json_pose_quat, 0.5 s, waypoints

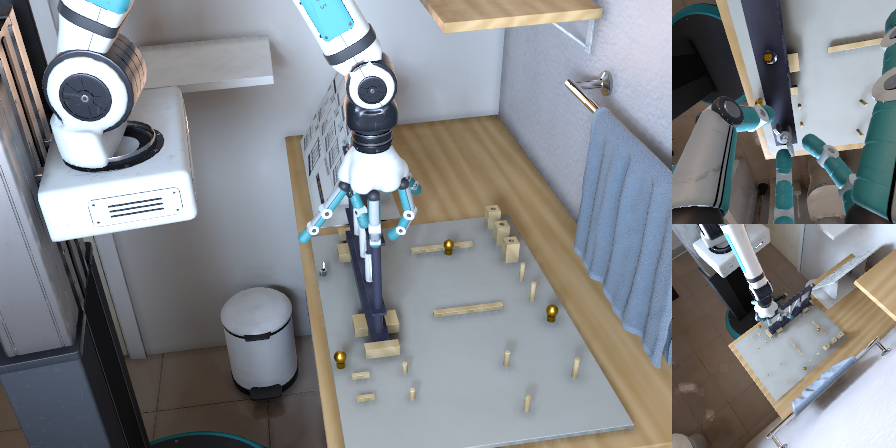R 431 -71 991, 0 0 -100, 36 -93 0, 41, tips 0 -29 147, 112 -36 130, 17 23 147, -17 23 147, -110 -36 132. Camera 199 -989 1635, 15 82 -55, 97 -22 -6
{"arm": {"position": [0.431, -0.071, 0.991], "rotation": [0.001, 0.983, 0.183, 0.000], "gripper": 0.041, "thumb": [0.000, -0.029, 0.147], "index": [0.112, -0.036, 0.130], "middle": [0.017, 0.023, 0.147], "ring": [-0.017, 0.023, 0.147], "little": [-0.110, -0.036, 0.132]}}

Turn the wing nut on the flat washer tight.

{"arm": {"position": [0.431, -0.070, 0.992], "rotation": [0.000, 0.765, 0.644, 0.000], "little": [-0.113, -0.037, 0.129]}}
